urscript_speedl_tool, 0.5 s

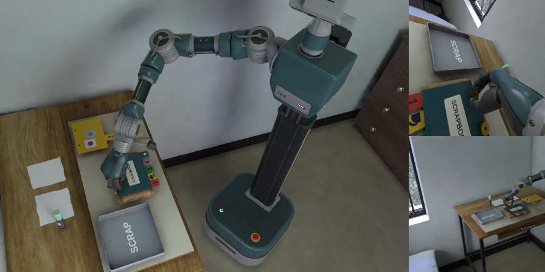R -183 1182 737, 0 100 0, -39 1 -92, 19, tips 16 29 124, 24 63 125, 7 63 126, -10 40 61, -21 39 55. Base. Camera 2010, 8 77 64, 99 -10 0

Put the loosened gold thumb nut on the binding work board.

speedl(in_tool([0.001, 0.000, -0.012, 0.00, 0.00, 0.00]), a=5)
rq_move(245)
set_thumb([0.000, 0.000, 0.000])
set_index([0.000, 0.000, 0.000])
set_middle([0.000, 0.000, 0.000])
set_ring([-0.002, 0.003, -0.009])
set_little([-0.003, 0.004, -0.009])
set_base([0.000, 0.000, 0.000])
